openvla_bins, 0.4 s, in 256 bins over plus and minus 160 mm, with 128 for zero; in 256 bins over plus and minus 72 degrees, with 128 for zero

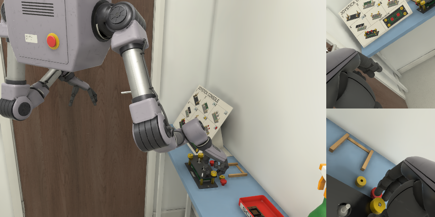R 209 261 1147, -6 94 33, 99 2 13, 30, tips 16 24 124, 22 69 125, 5 69 125, -12 42 59, -27 39 54. L -401 -26 1379, -6 94 33, -94 7 -34, 96, tips 15 12 123, 26 -105 124, 5 -106 125, -16 -106 122, -40 -102 103. Base. Camera 1484, 6 -94 -34

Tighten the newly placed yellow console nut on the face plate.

127 128 127 132 56 102 79 128 129 128 128 128 128 128 128 128 128 127 132 128 128 130 128 128 128 128 128 128 255 128 128 128 128 128 128 128 128 128 128 128 128 128 128 128 128 128 128
